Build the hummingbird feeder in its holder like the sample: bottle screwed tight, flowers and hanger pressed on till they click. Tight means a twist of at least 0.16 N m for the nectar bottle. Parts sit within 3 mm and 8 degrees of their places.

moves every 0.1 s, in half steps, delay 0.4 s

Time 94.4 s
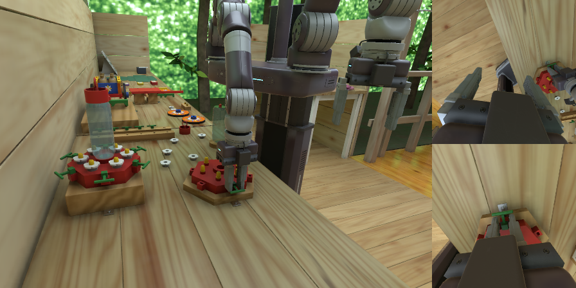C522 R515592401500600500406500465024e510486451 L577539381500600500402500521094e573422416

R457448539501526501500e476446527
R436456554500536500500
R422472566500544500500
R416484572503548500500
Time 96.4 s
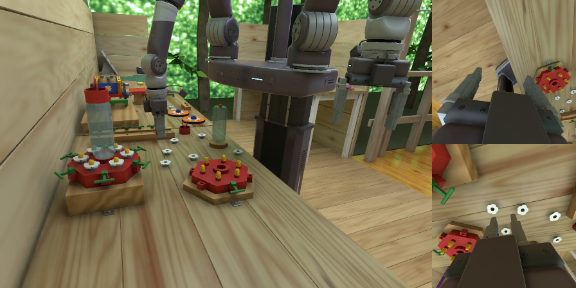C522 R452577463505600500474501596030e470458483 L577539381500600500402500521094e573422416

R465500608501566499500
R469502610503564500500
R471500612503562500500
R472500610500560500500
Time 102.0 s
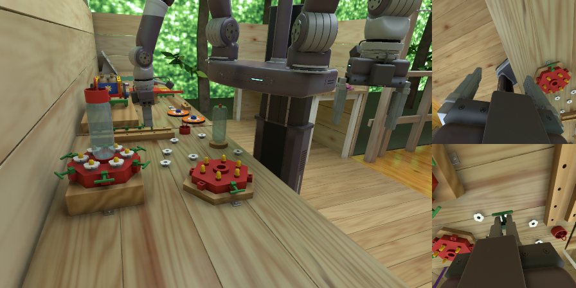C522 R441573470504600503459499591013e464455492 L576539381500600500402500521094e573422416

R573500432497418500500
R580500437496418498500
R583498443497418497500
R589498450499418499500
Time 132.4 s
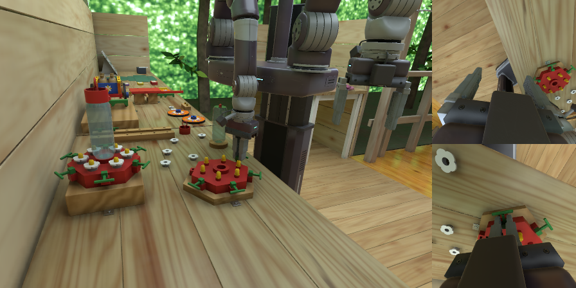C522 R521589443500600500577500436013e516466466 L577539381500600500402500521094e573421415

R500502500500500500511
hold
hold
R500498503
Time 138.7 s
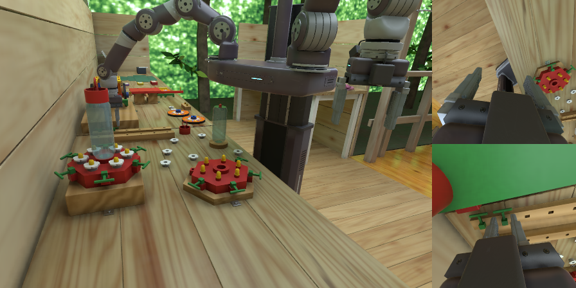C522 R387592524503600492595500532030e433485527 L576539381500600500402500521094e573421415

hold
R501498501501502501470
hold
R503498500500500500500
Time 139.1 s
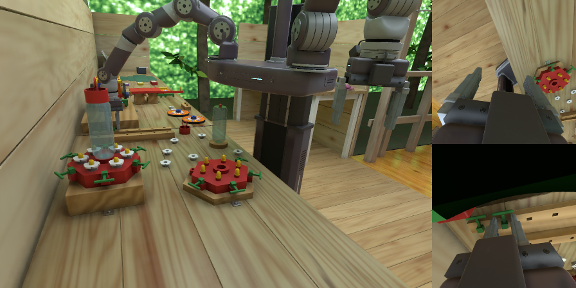C522 R387595524503600492595500532030e433488526 L576539381500600500402500521094e573421415

hold
hold
hold
R500490500
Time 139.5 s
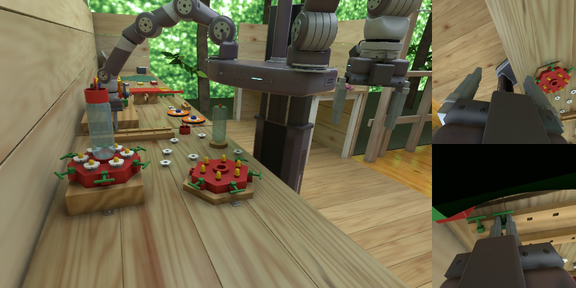C522 R387595524502600492595500532013e433487526 L576539381500600500402500521094e573421415

R500480500
R501468501
R504458499
R510440494500496500500
R519426483500490500500
R538426464501486499500
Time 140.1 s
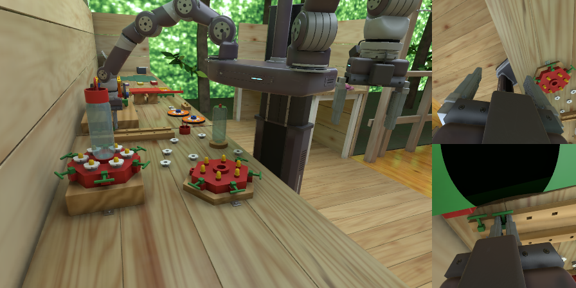C522 R387594524503600492595500532013e433486526 L576539381500600500402500521094e573421415

R557438447501482499500
R571456432501480499500e544438459
R580474424500478500500e545454455
R583488421500476500500e544468453
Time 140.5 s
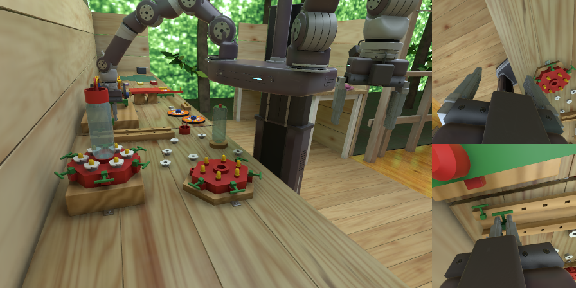C522 R389582522502600492594501535013e436475525 L576539381500600500402500521094e573421415

R583494421500474500500
R581498420501474499500
R581498420501472499500
R581500420500472500500
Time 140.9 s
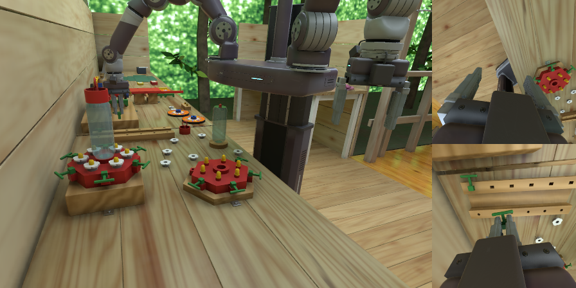C522 R402573509502600494588501547013e444462517 L576539381500600500402500521094e573421415

R581500420500472500500
R583500421500472500500
R583498421500470500500
R581498420500470500500
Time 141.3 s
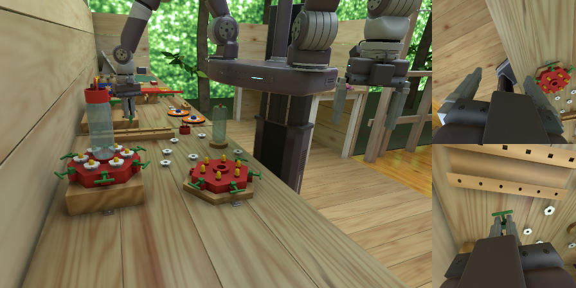C522 R418572493503600497578500563013e453457506 L576539381500600500402500521094e573421415

R581498420500470500500
R580500421499472499500
R580500421497472500500
R581500420499472501500
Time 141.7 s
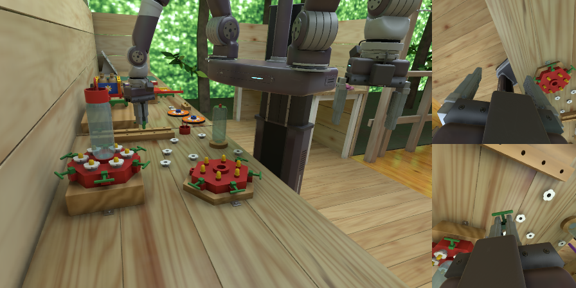C522 R435572476502600498564500577013e461454495 L577539381500600500402500521094e573421415

R581498420499474501500
R581500420500476500500
R580504421499476499500
R580512421499478499500
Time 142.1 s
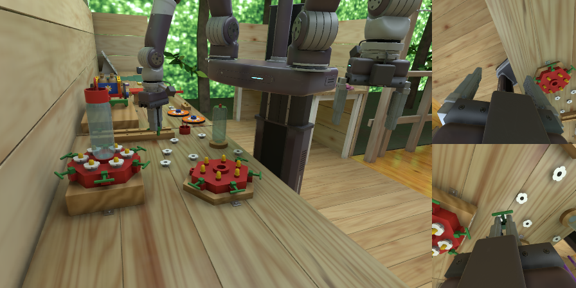C522 R451573460502600500547500588013e471453484 L577539381500600500402500521094e573421415

R575522425497480500500
R563536436499482501500
R547546453499486499500
R528546475499492499500
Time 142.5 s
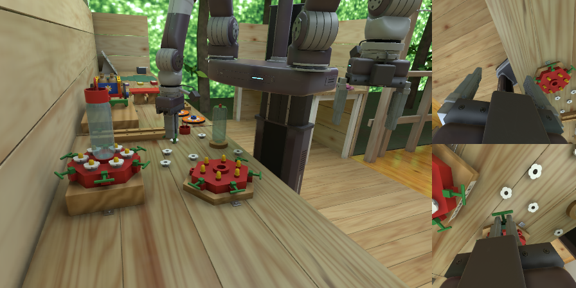C522 R468573443500600500530499595013e482455474 L577539381500600500402500521094e573421415

R512538492497496500500
R503522500
hold
hold
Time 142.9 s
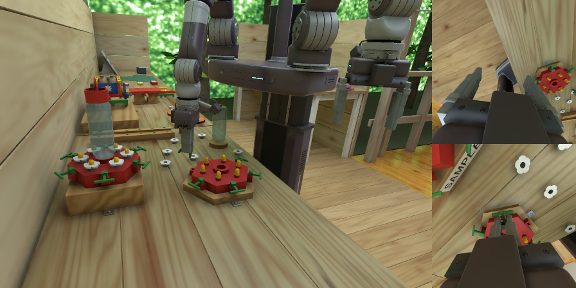C522 R481580430500600501519499598013e490463465 L577539381500600500402500521094e573421415

hold
hold
hold
hold
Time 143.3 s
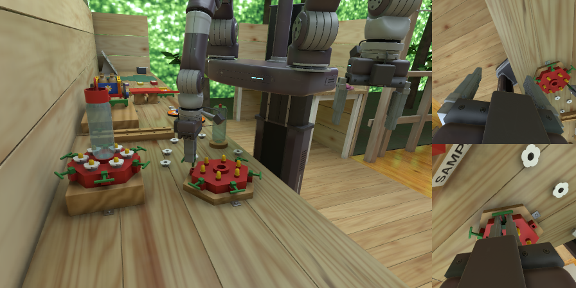C522 R482585429500600500517500599013e490467463 L577539381500600500402500521094e573421415

hold
hold
R498498504
hold
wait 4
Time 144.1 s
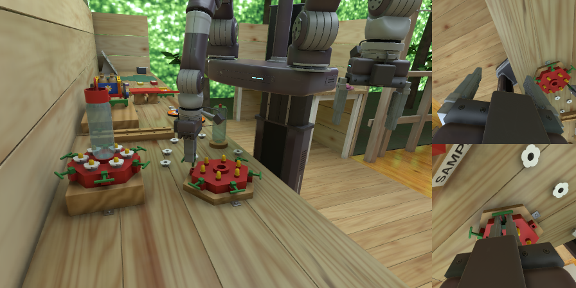C522 R482585429500600500517500599013e490467463 L577539381500600500402500521094e573421415

hold
R500502500
R500504497500498500500
R500506497
R500506500
R500510503
R500514503
R500510503
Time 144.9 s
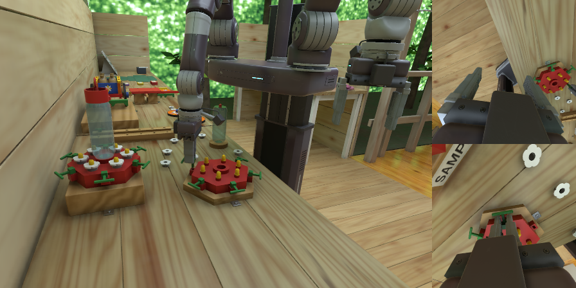C522 R482586428500600500516500599013e490468462 L577539381500600500402500521094e573421415

hold
hold
hold
R500510503
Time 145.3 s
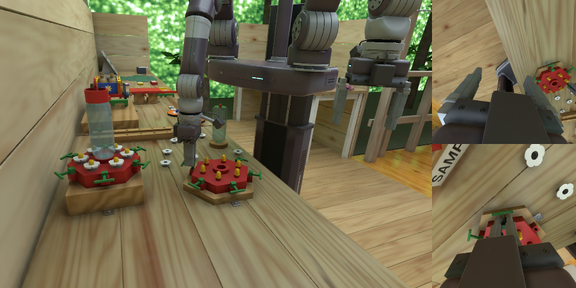C522 R482588428500600500516500599013e490470461 L577539381500600500402500521094e573421415

R500522503
R500518503
hold
hold
R500502503500500500511
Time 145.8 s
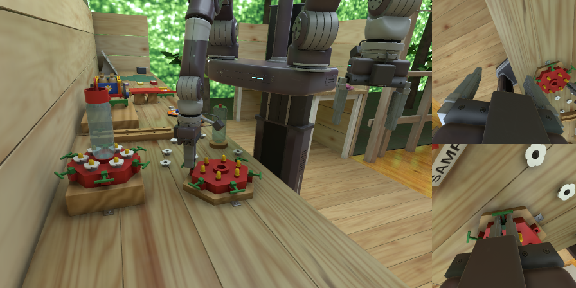C522 R482590428500600500516500599013e490471461 L577539381500600500402500521094e573421415

hold
hold
hold
R500490503
R500480503e502486509
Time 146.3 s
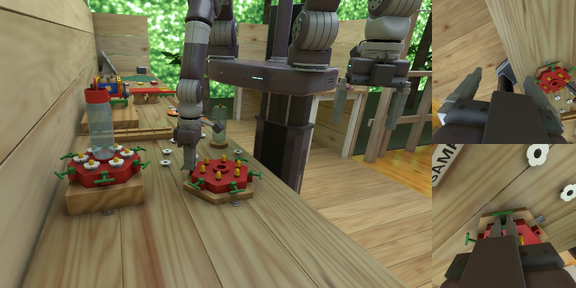C522 R482592428500600500516500599024e489473460 L577539381500600500402500521094e573421415

R494470508500502500500e500480516
R483468517500504500500
R465472533500508500506
R444480552500512500500
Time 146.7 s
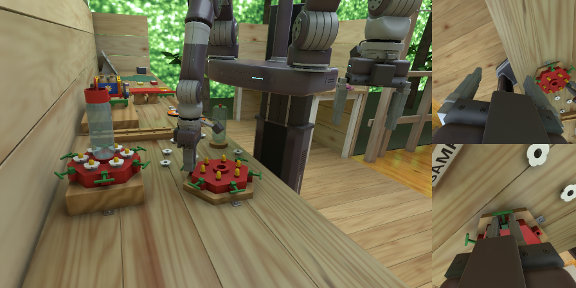C522 R482591428500600500516500599024e489473461 L577539381500600500402500521094e573421415

R427486565499516499500
R418490573500518497500
R415494576501522499500
R413498577500524500500
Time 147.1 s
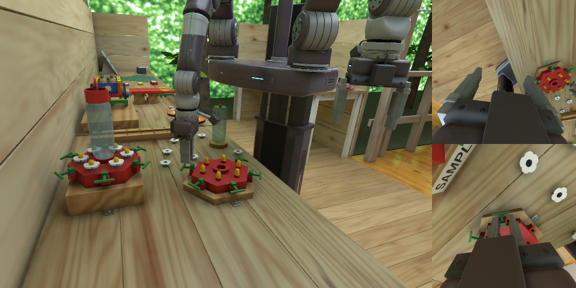C522 R478586431500600500519500598029e487468465 L577539381500600500402500521094e573421415

R415500579500526500500
R415500579500526500500
R413500577500528500500
R413500577501528499500
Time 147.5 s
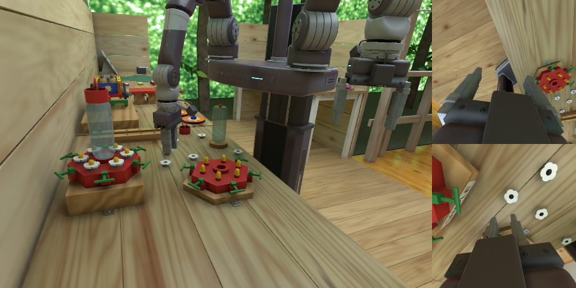C522 R462583445502600499531500595030e476464473 L577539381500600500402500521094e573421415

R413500577501530499500
R413500577500530500500
R412498576500530500500
R413498577500530500500
